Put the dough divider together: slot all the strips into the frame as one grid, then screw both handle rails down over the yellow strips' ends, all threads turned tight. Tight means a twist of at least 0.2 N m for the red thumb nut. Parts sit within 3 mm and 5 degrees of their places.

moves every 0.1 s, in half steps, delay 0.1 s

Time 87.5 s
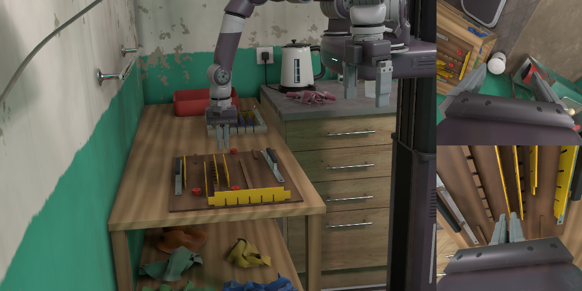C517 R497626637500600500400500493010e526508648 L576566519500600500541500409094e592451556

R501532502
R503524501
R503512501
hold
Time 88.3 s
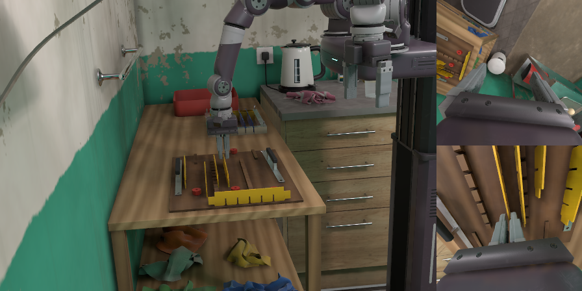C517 R496633637500600500400500493002e525513648 L576566519500600500541500409094e592451556

hold
hold
hold
R503484503
R501466504
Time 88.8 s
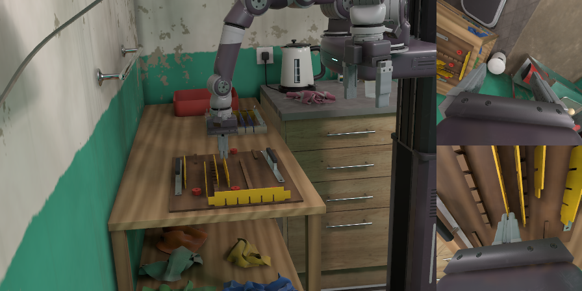C517 R496633637500600500400500493002e525512648 L576566519500600500541500409094e592451556

R501442502
R504422505500502500500
R508422523500506500500
R514438544500512500500
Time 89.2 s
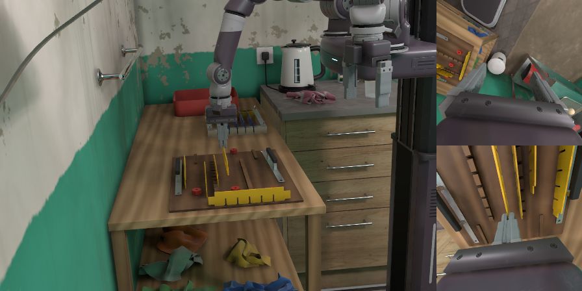C517 R497619638499600500400499494002e527498650 L576566519500600500541500409094e592451556

R521466571501520497500
R525488593501526497500
R527498605500530500500
R532500612500532500500
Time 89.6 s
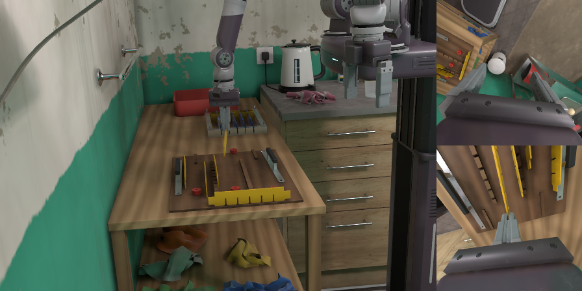C517 R501613653500600500400500510002e527491662 L576566519500600500541500409094e592451556

R534500613502532499500
R534500613502534499500
R534500611502534499500
R532498614502534499500
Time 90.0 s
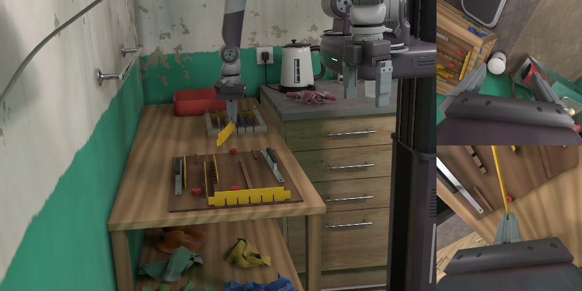C517 R508613677500600500406500533002e527489679 L576566519500600500541500409094e592452556

R534500613500534500500
R532500614500536500500
R534500613502536499500
R534500611502536499500
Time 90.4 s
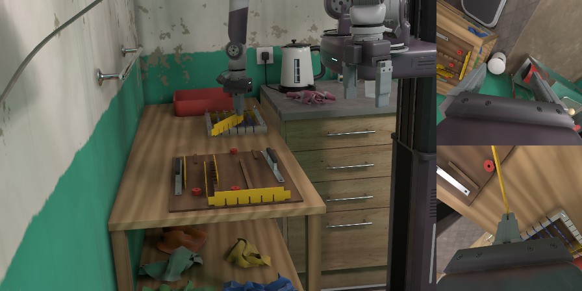C517 R514613697500600499416501554002e529488694 L576566519500600500541500409094e592452556

R532500612502538499500
R530500613502538499500
R530500613502538499500
R529498611500538500500
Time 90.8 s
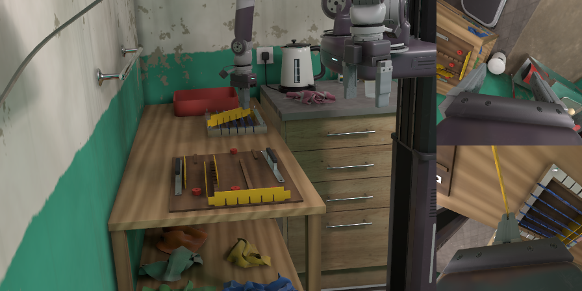C517 R520613721500600499433501575002e536489712 L576566519500600500541500409094e592452556

R525498612503538501500
R523500613503538501500
R523500611502538499500
R521498612502540499500
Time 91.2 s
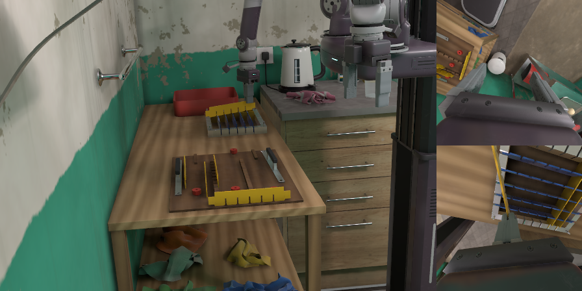C517 R525613744500600499457501590002e544492727 L576566519500600500541500409094e592452556

R520500610502540499500
R517506600500536500500
R511524579501528502500
R507542555503520501500
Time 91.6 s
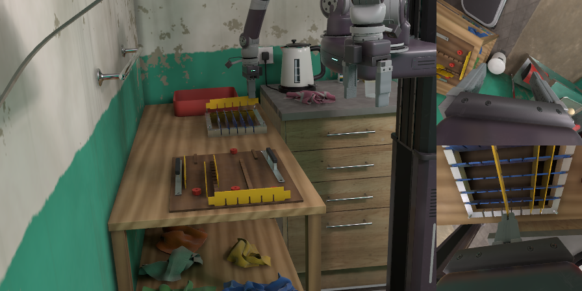C517 R529614767501600499484501599002e552498737 L576566519500600500541500409094e592452556

R503544526
R501530508
R500516500
R502504499
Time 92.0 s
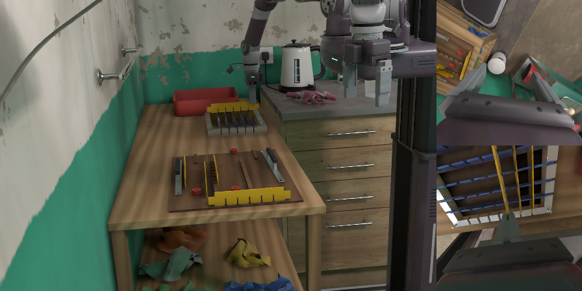C517 R530622775500600499493501600002e553508741 L576566520500600500541500409094e592452556

R502498499500502500500
hold
hold
hold
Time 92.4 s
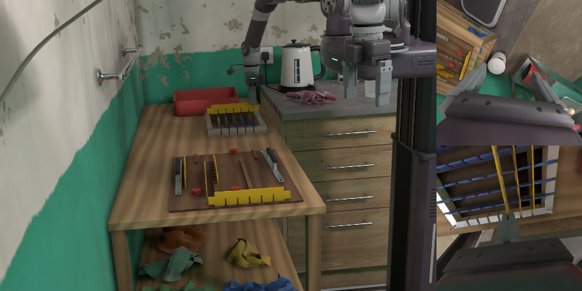C517 R530623775500600500493500600002e553509741 L576566519500600500541500409094e592452556

hold
R501498496
hold
hold
hold
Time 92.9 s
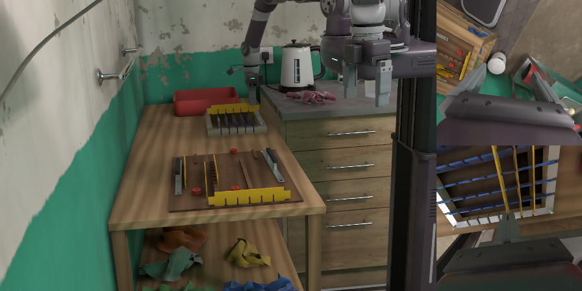C517 R530623774500600500493500600002e553509741 L576566519500600500541500409094e592452556

R499506498
R499516498
R501524497
R502530499
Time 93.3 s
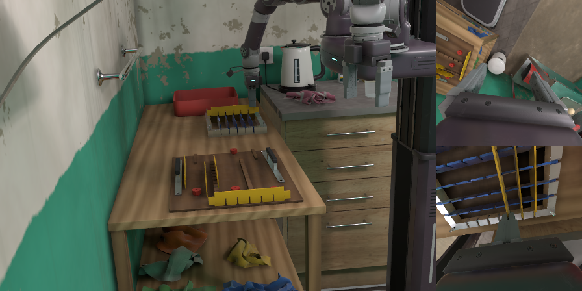C517 R530626774500600500493500600002e552512742 L576566519500600500541500409094e592452556

R502534499
R502532499
R502524499
R503518497
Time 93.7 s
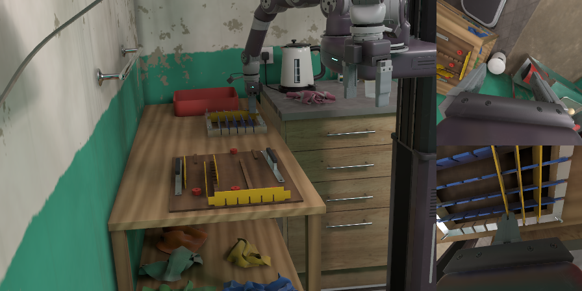C517 R530633774500600500493500600002e552519742 L576566519500600500541500409094e592452556

R504508499
hold
R504500499
hold
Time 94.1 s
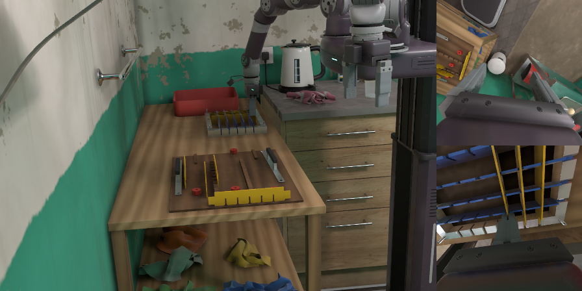C517 R530635774500600500493500600002e552520742 L576566519500600500541500409094e592452556

R504500499500500500510
R504500499500500500508
hold
hold
R500494500
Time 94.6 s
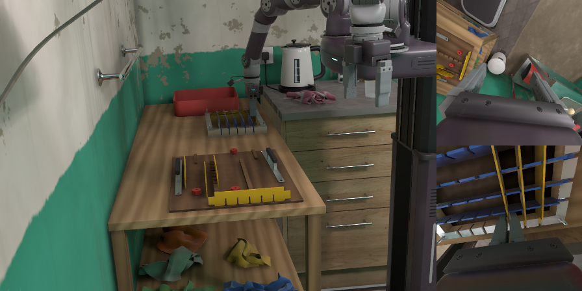C517 R530635774500600500493500600010e552520742 L576566519500600500541500409094e592452556

R499484498
R501470496500498500500
R497450486500496500500
R492438471500490500500
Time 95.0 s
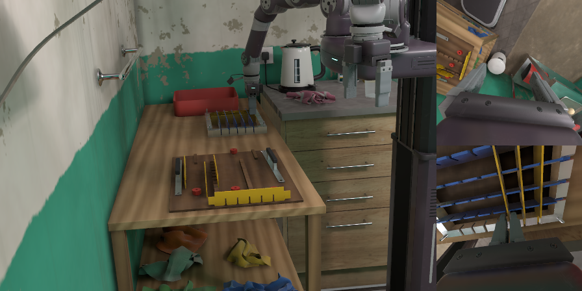C517 R530632774500600500493500600010e552517742 L576566519500600500541500409094e592452556

R485454441500482500500
R479478416499474498500
R473492401499468498500
R470498394498466501500
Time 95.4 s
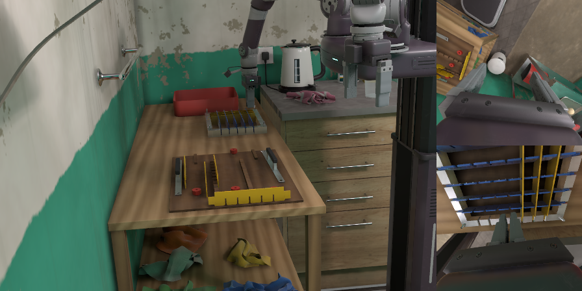C517 R527623763500600500480500598010e548505736 L576566519500600500541500409094e592452556

R470500392498466501500
R470498392500464500500
R470498392500464500500e451484439 Le501500502
R470500392498466501500
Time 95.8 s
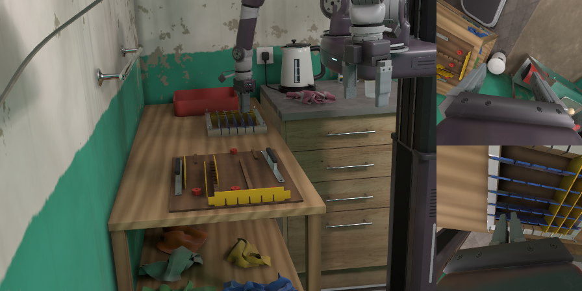C517 R520623740500600501456500590010e539501724 L576566519500600500541500409094e592451556

R472500391498466501500
R471500389498464501500
R470498392498464501500
R470498392498466501500
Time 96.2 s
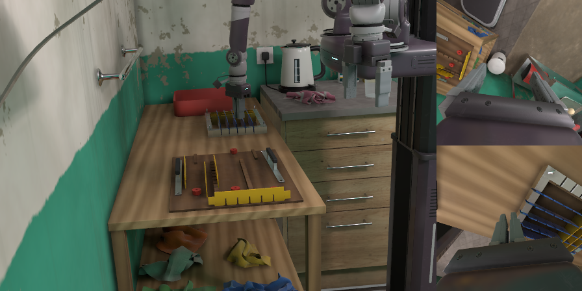C517 R513623717500600501434500575010e529498709 L576566519500600500541500409094e592452556

R470498392498466501500
R469500390498464501500
R467500391500464500500
R468498393500464500500
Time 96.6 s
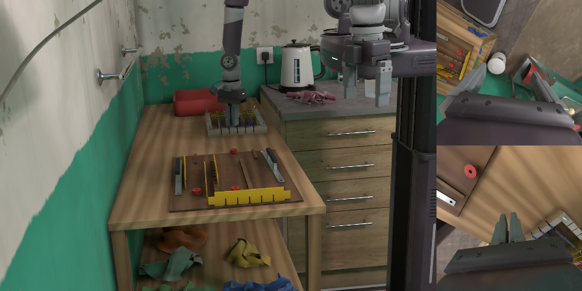C517 R506623694500600500417500555010e524498690 L576566519500600500541500409094e592452556

R470498392498464501500
R472498391498466501500
R472500391498466501500
R470500392498464501500
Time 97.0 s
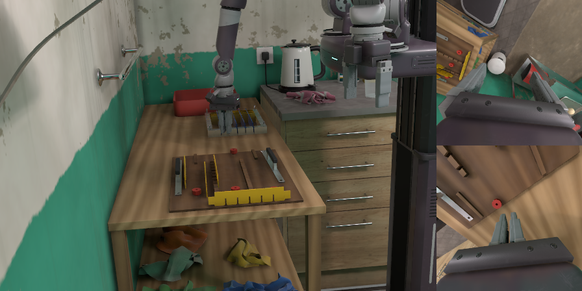C517 R499623671500600501405500532010e522500672 L576566519500600500541500409094e592452556

R470498392498464501500
R470498394498466501500
R473498408496470499500
R481500428497476499500
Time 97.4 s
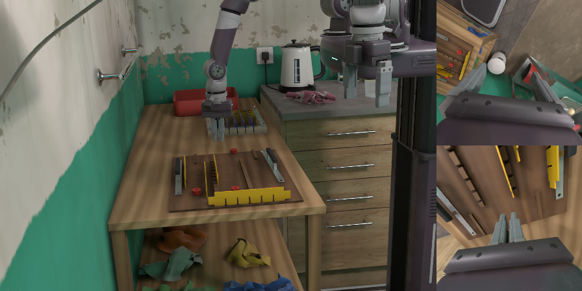C517 R492623648500600501400500506010e524504656 L576566519500600500541500409094e592452556

R488504453498484501500
R494510477498492501500
R497506492
hold
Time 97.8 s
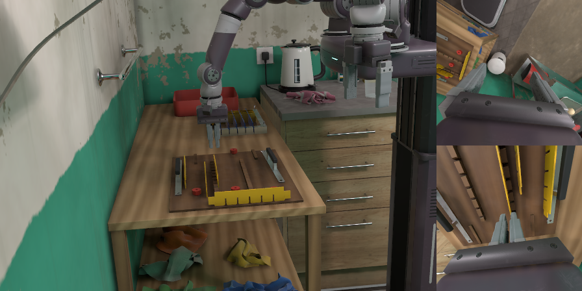C517 R489624637500600501400500494010e525508650 L576566519500600500541500409094e592452556

hold
hold
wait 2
R502500506
hold
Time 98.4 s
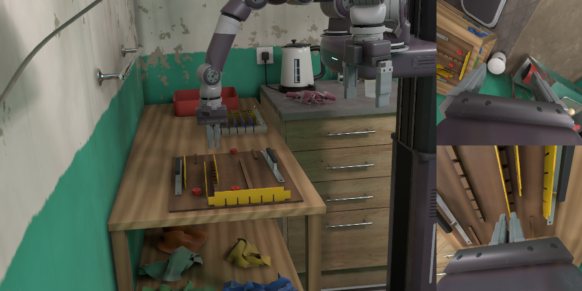C517 R489624637500600500400500494010e525509650 L576566519500600500541500409094e592452556

hold
hold
R503512501
R501526502
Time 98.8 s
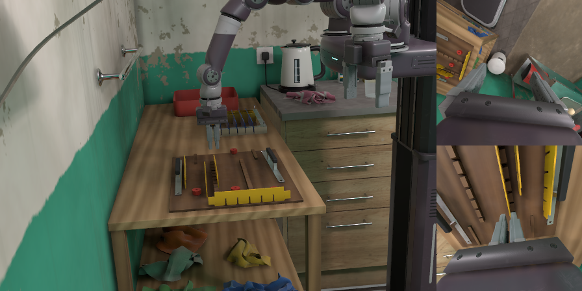C517 R489624637500600500400500494010e525509650 L576566519500600500541500409094e592452556

R501532502
R501532504
R501524504
R501512502
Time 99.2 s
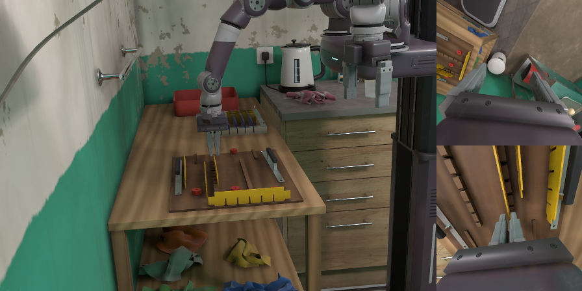C517 R489631637501600500400501494010e524515650 L576566519500600500541500409094e592452556

hold
R503500501
R503498501501498502490
hold
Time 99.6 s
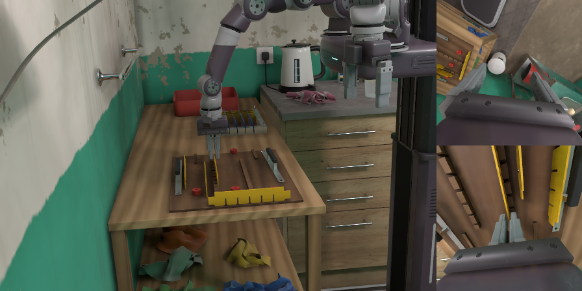C517 R489633637500600500400500493010e524517649 L576566519500600500541500409094e592452556

R501498502
hold
hold
hold
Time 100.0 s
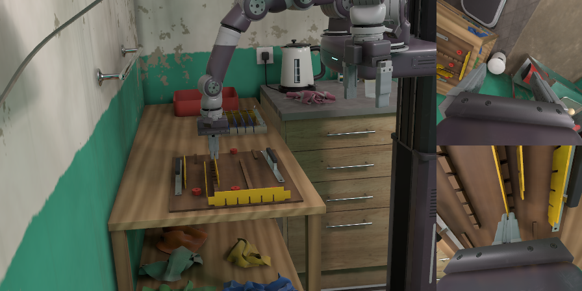C517 R489633637500600501400500493002e524517649 L576566519500600500541500409094e592452556

R501484502
R501468502
R503442501
R504424505500502500500
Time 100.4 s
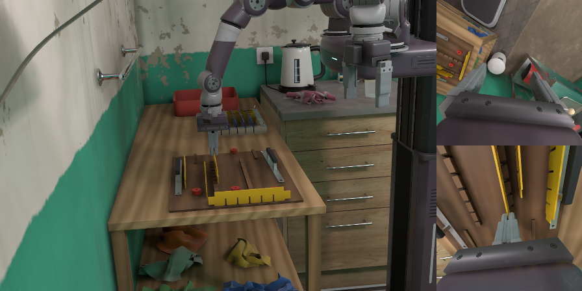C517 R489628637500600501400500493002e524514649 L576566519500600500541500409094e592452556

R507422521499506498500
R515436541499512498500
R524462566499520498500
R531486587500526500500
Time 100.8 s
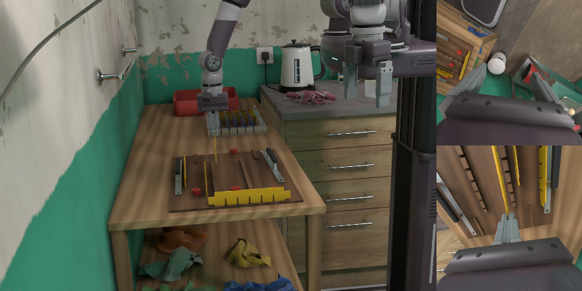C517 R492613645500600500400500502002e526497655 L576566519500600500541500409094e592452556

R534498600502530499500
R536498606502532499500
R539498609500532500500
R541498609500534500500
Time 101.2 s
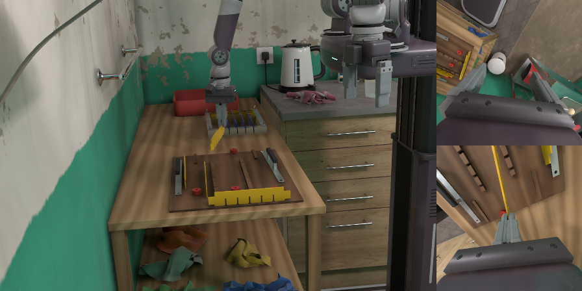C517 R499613667500600500403500524002e526492669 L576566519500600500541500409094e592452556

R540500607502534499500
R538500607502534499500
R538500607502534499500
R539500609502536499500
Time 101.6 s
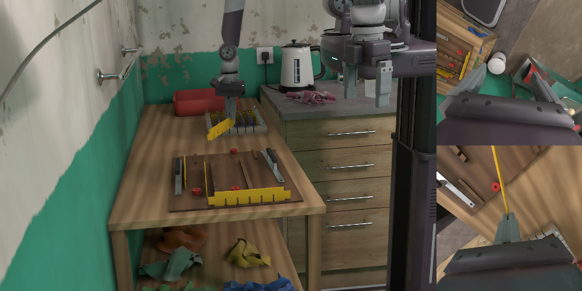C517 R507613689500600500412500548002e527489686 L576566519500600500541500409094e592452556

R539500609502538499500
R539498609500538500500
R538498607500538500500
R538500607502538499500
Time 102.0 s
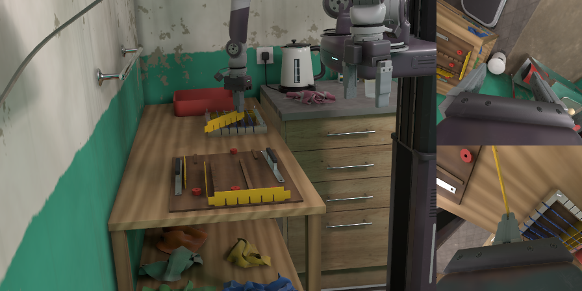C517 R515613712500600499429500570002e533489704 L576566519500600500541500409094e592452556

R536500606502538499500
R534498607502538499500
R533498605502538499500
R531498604500538500500
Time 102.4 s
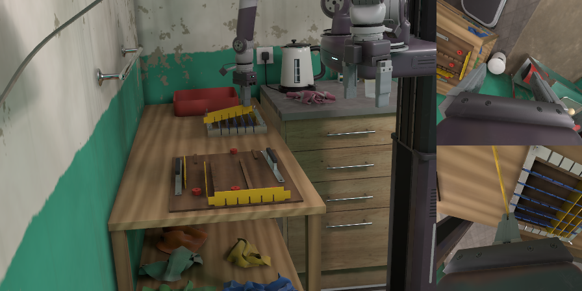C517 R523613734500600500451500587002e540490720 L576566519500600500541500409094e592452556

R528498602500538500500
R528500601502538499500
R525502599502538499500
R521506594502536499500
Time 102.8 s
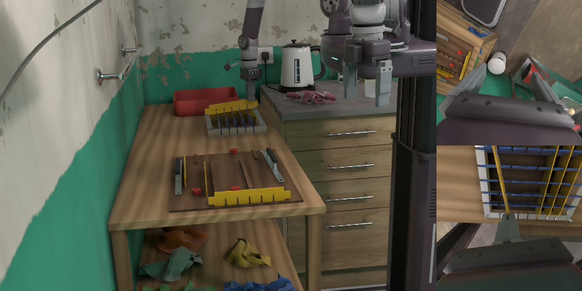C517 R528614752500600499474501597002e547493729 L576566519500600500541500409094e592452556

R517524572502528499500
R511542549503518501500
R504542524503508501500
R501530508
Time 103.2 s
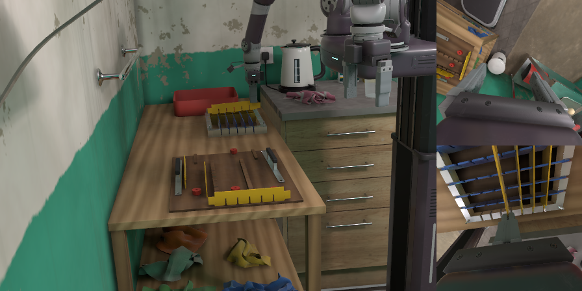C517 R531621766500600500493501600002e551504738 L576566520500600500541500409094e592452556

R500514500
R499502498500502500500
hold
R502498499
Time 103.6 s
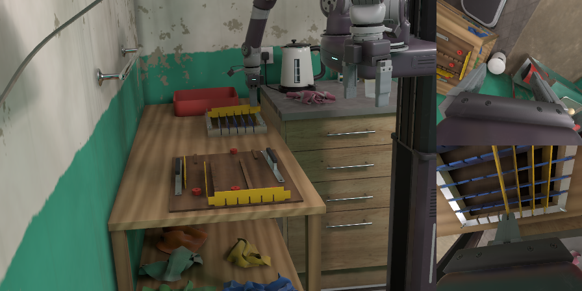C517 R531623767501600500493500600002e551506739 L576566519500600500541500409094e592452556

hold
hold
R501498497
R501498496
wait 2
